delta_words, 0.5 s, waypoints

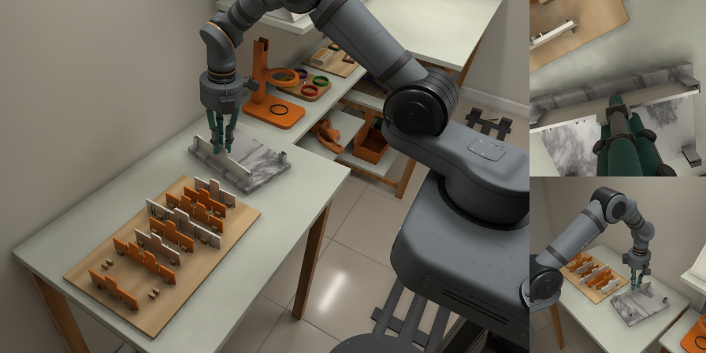R -68 658 853, 0 100 1, -97 -1 25, 19. Camera 1535, 4 66 75, 100 -7 0

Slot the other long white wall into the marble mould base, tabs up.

R up 20 near 1 tipaway 0
